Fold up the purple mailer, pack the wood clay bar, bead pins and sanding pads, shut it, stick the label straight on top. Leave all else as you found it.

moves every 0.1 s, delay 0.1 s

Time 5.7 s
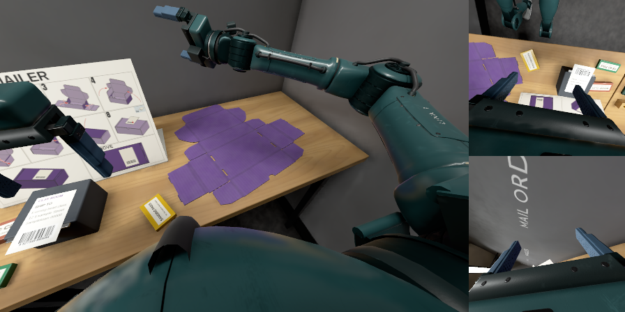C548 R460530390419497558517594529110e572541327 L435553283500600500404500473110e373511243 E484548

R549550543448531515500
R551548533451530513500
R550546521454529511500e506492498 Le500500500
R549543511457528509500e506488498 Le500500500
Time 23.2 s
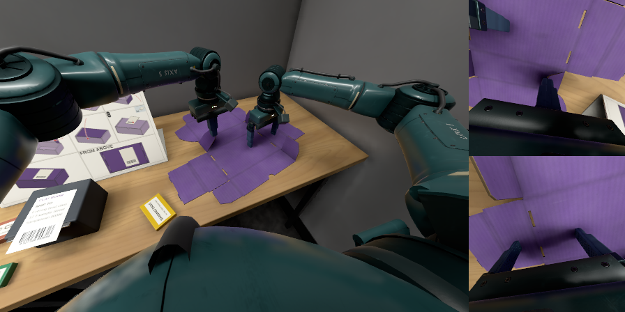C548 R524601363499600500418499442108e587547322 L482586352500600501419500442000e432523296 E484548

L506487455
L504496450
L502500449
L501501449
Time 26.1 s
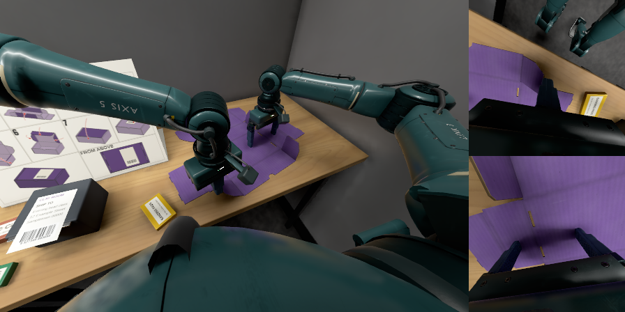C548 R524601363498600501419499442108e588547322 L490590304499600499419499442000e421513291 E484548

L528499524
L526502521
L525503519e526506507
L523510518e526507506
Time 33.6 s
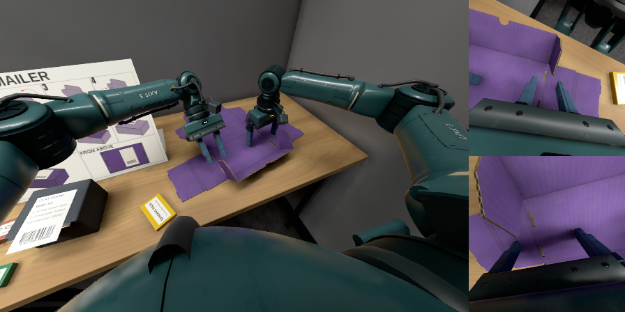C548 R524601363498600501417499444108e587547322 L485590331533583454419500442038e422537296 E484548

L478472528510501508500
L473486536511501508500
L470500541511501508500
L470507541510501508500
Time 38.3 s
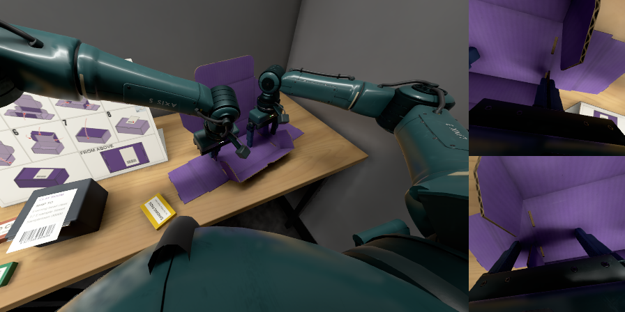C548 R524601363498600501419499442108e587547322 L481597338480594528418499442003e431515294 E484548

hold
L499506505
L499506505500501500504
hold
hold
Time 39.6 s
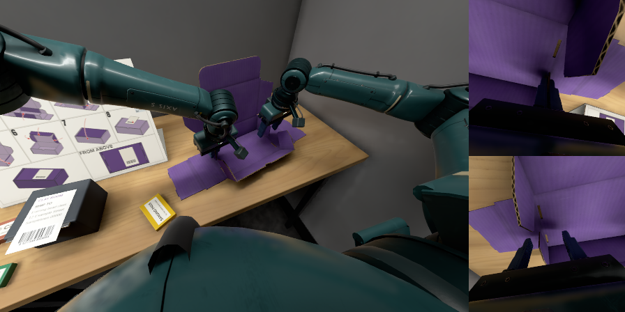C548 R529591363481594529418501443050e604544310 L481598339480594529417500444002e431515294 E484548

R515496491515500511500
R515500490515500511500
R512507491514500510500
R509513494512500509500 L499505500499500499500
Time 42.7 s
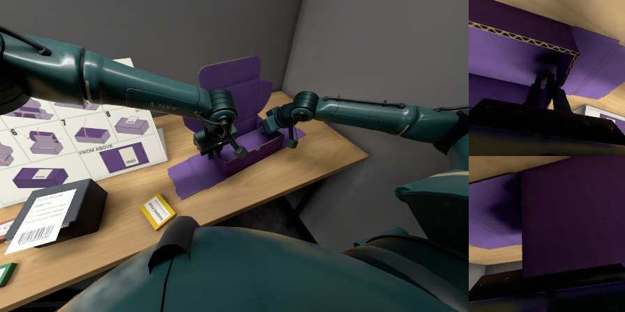C548 R524598373464577553417499444002e608549305 L481598339481594529417500444024e430516294 E484548

hold
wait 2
L500499501
L501488499
L502475496499500499500
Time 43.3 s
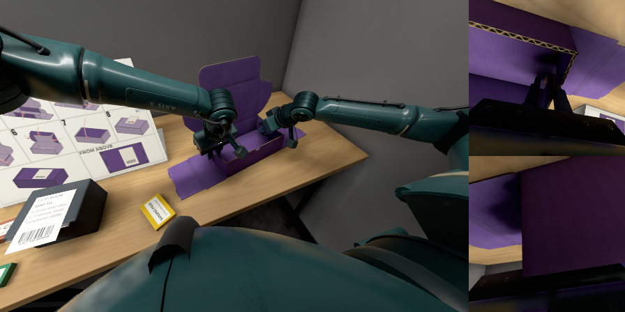C548 R524598373464577553417499444002e608549305 L481597339481594528417500444024e430515293 E484548

L499464491496500497500e490480490
L493460486493500496476
L480466479491501495500
L469478474490501494500
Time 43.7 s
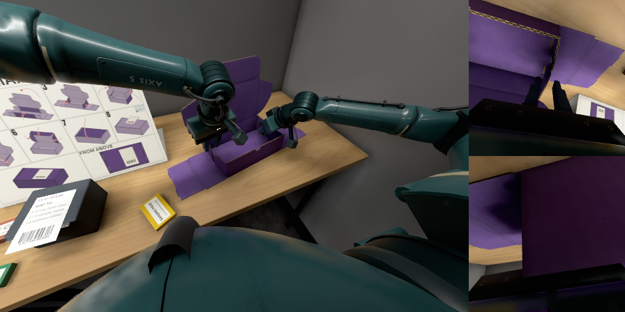C548 R524598373464577553417499444002e608549305 L479582334485596522417500444020e422507288 E484548

L461490472491501494500
L458499471491501494500
L458508472491500494500
L460517474490500495500e459513478
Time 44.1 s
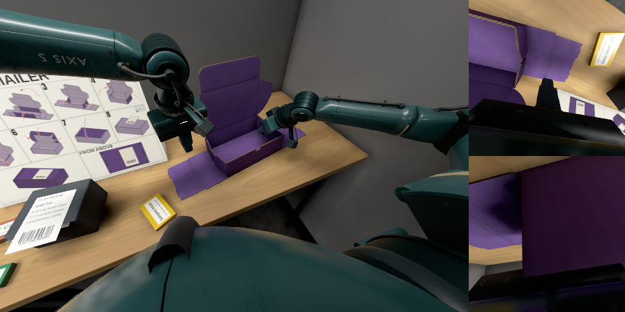C548 R524598373463577553417499444002e608549305 L463578322494599510416501445000e401509279 E484548

L468530479492500496500e469517484
L477539485495500497500e479521492
L487543493497500499500e489521501
L495539498e498518507
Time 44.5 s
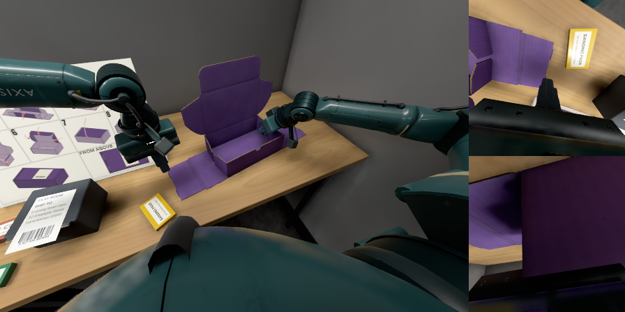C548 R524598373463577553417499444002e608549305 L451591314500600501416500445000e391516274 E484548

L500529500e503512508
L501517500
L500511501
L500509501
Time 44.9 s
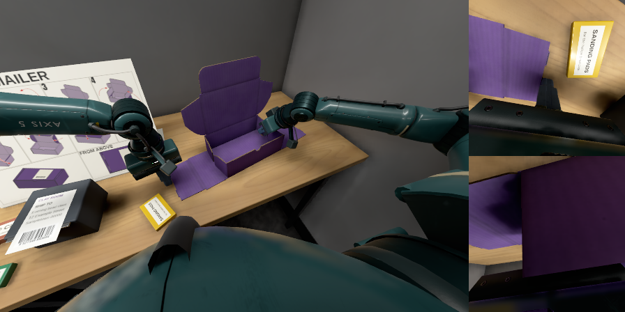C548 R524599373463577553417499444002e608549305 L451602314500600500416500445000e391521277 E484548

L500506501
hold
hold
L503504500
L506502500
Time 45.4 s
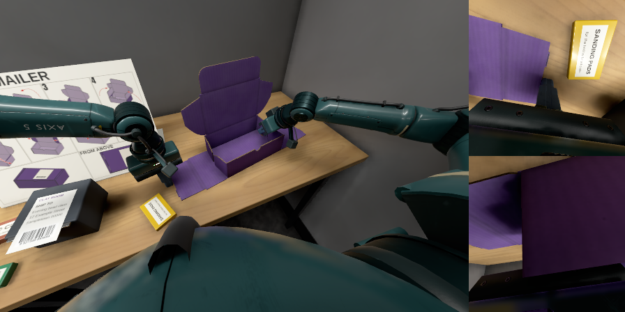C548 R524599373463577553417499444002e608549306 L451602314500600500416500445000e392521277 E484548

L508499500
L507495501
L506489503
L507485504
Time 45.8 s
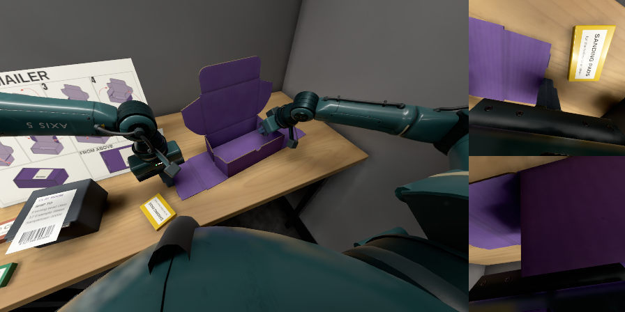C548 R524598373463577553417499444002e608549305 L452601313499600499416498445000e393520278 E484548

L509482506
L512481508
L517479512
L522481515
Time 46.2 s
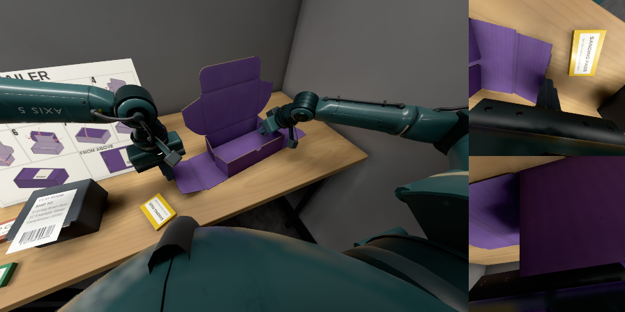C548 R525599373464577553417500444003e608549306 L455593315498600499416498445000e395516279 E484548

L524492516
L523507515
R499509499501499500500 L518521512e515509514
L512525508e511510511
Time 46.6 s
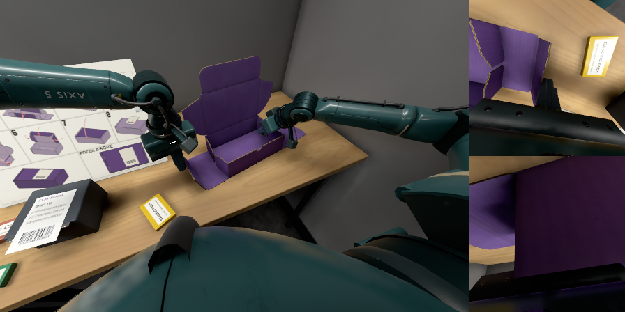C548 R524599373464577553417500445003e608549305 L463593321499600500416499445000e402517284 E484548

L507526505e507512509
L503531503e506513508
L501535501e507516509
R499502502499500500500 L499502502499500500510
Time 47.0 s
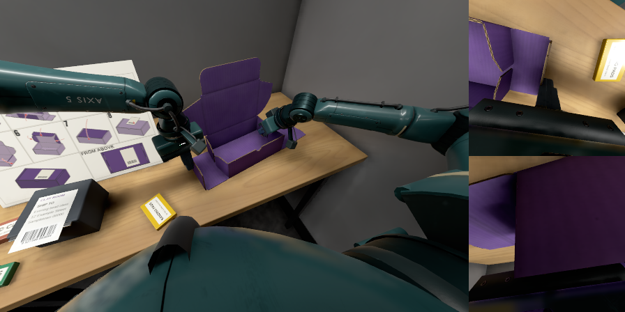C548 R524599374464577553417500445002e608550307 L466594324502600503416503445000e404518286 E484548

L498502502499500500505
hold
R500503500
hold
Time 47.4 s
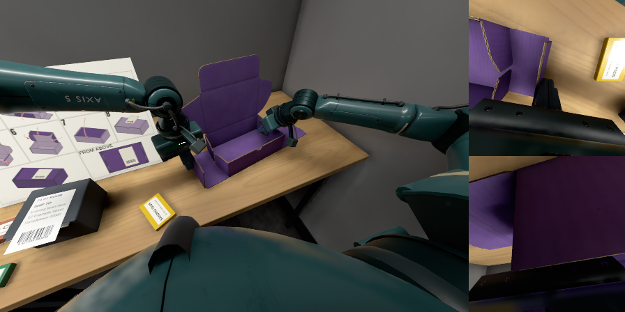C548 R524598373465578552417499445002e608549306 L466594323502600502416503445000e403518285 E484548

L500499500
hold
hold
hold
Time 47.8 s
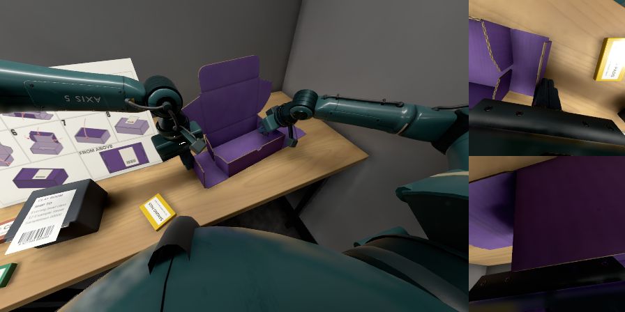C548 R524598373465578552417499445002e608549306 L466594323502600502416503445000e403518285 E484548

R500505499502500500500 L499500499504500493500
R501508499502501500500 L498500498509500487500
R501510498503501500500 L497499497511500484500
R502512498503501500500 L498500498510501484500
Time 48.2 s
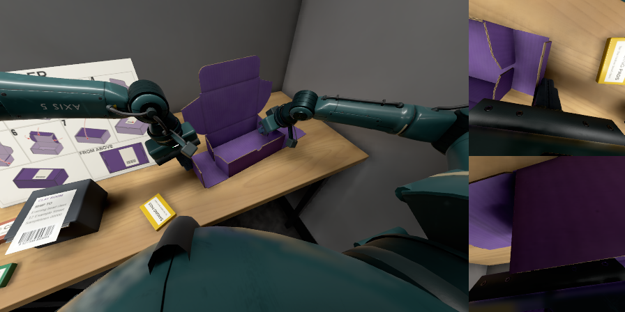C548 R524598373465577553416499445002e608549306 L465594322517598512418521447000e394520279 E484548

R502512498 L499506499507501487500
L500512500504500493500e489509493
L501514501498500503500
L502513501493500511500
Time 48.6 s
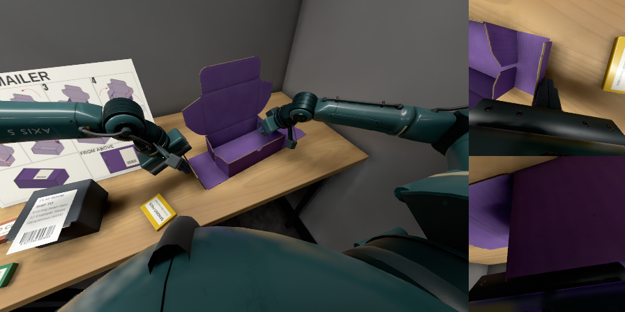C548 R524599373465577554416500446002e608550306 L465598322526595518420532449000e389525276 E484548

R502512498 L502512501489500515500
L501510501489500516500
L502508502491500514500
L504506502493500511500
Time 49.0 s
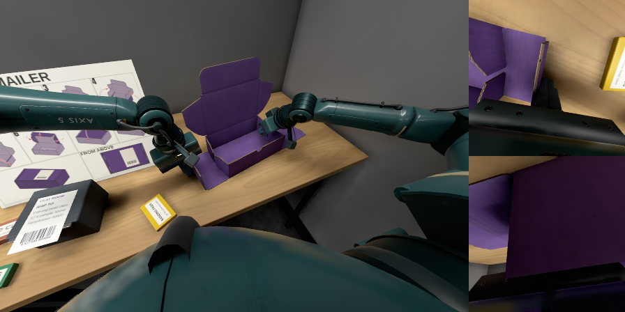C548 R524599373465577554416500446002e608550306 L465602322506600504416507446000e401523285 E484548

L505502503496500506500
L505499503500500502500
L505494504504500500500
L505489504507500499500
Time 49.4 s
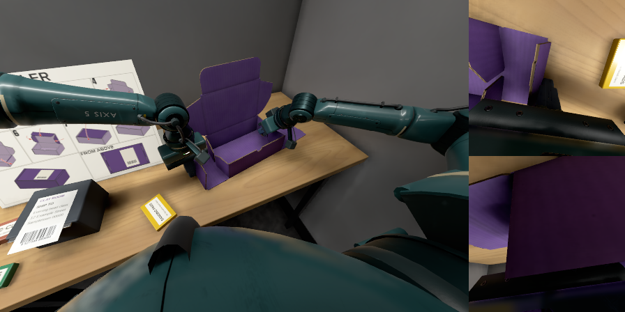C548 R524599373465577554416500446002e608550306 L466602323499600502416501445000e405522287 E484548

L506486506512500496500
L507485508515500493500
L509485510517499491500
L511485511518499489509e487491487
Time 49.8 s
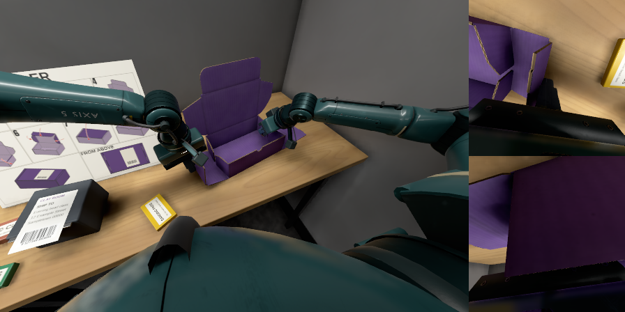C548 R525599373466577554415500447003e608550306 L467596324506598520417516446000e401518283 E484548

L512486512519498489500e487494488
L512487512519497489526e486498489
L509491511518496489500
L503491508517496489533
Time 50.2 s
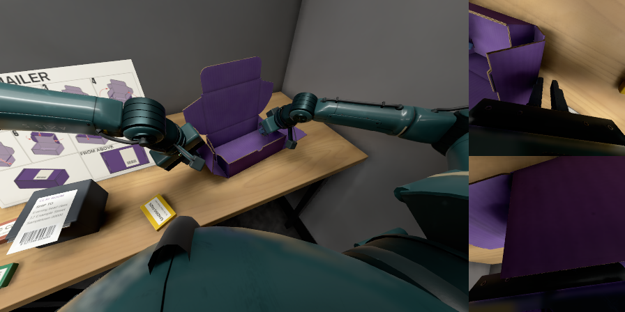C548 R525599373466577554415500447003e608550306 L471590328518587545424542450025e395516278 E484548

L500492507517495490500
L500493507517495491534
L503495509517494491500
L506496511516493492526
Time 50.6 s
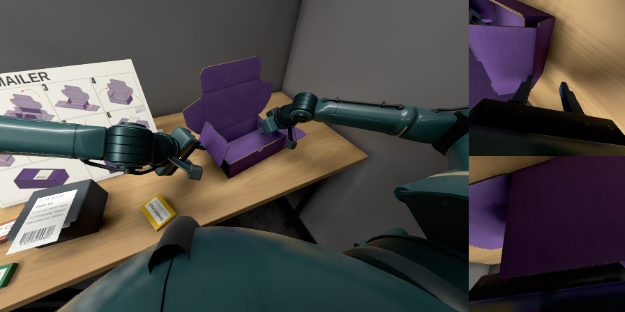C548 R525599373466577554416500446003e608550306 L471587330525571566434563458061e389524276 E484548

L512496514513493494500
L517495517510494497505
L519494519506495501500
L520494518503495504494
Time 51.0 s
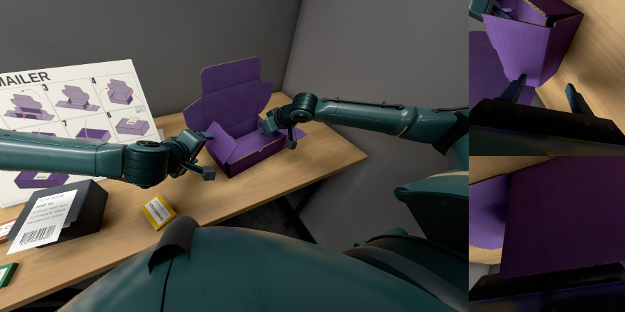C548 R525599373466577554416500446002e608550306 L478585337522559578441572462075e395530282 E484548

L518494516501496506500
L515494513500497505500e526489514
L509497508500498503500
hold
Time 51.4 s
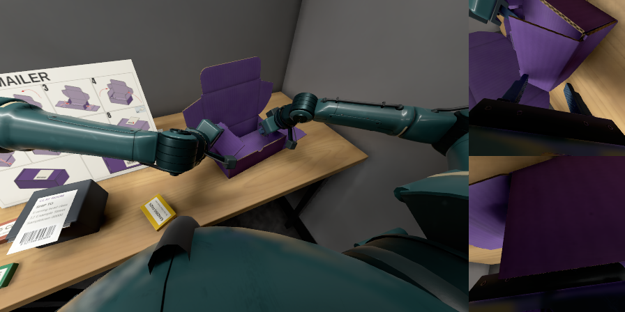C548 R524599373466577554415500447002e608550306 L484583341514559580439568460072e405527288 E484548

L500501501
hold
hold
hold
hold
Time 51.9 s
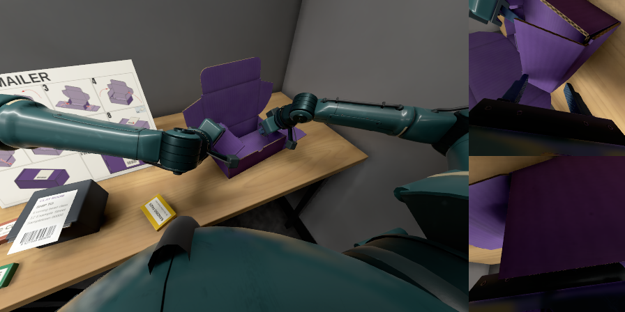C548 R525599373466577554416500447002e608550306 L484583341514559580439568460072e405527289 E484548

L499501502
hold
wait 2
L503504504496500507483
L506508507491500513500
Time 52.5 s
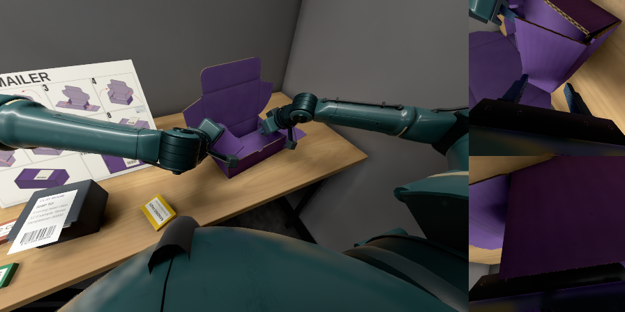C548 R525599373466577554416500447002e608550306 L483583342514559579438568460071e407526289 E484548

L505510505489499516500
L503510502489500515500
L502512502489500515500
L501513501489500515496
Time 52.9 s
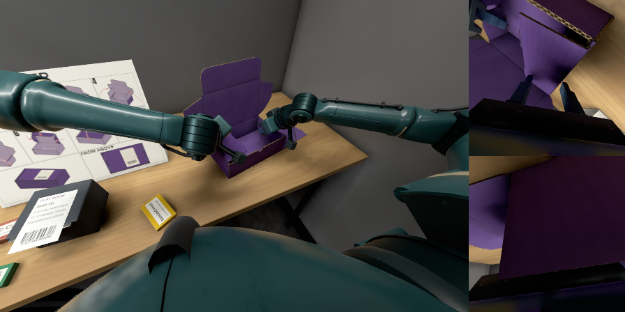C548 R525599373466577554415500447003e608550306 L485586343498572570425545451055e418521292 E484548

L500513500489500516500
L500514501489501515500
L499514501489500515500
L499514500490500515491
